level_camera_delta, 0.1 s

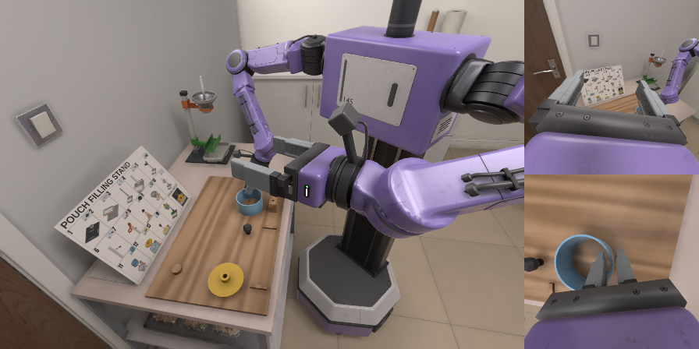R -96 649 738, -40 91 -4, -10 0 100, 21. L -16 222 329, -80 7 60, 60 14 79, 94. Base. Camera 710, -4 62 79, 100 6 0

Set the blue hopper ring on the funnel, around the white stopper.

R500500500500500501479 L500500500
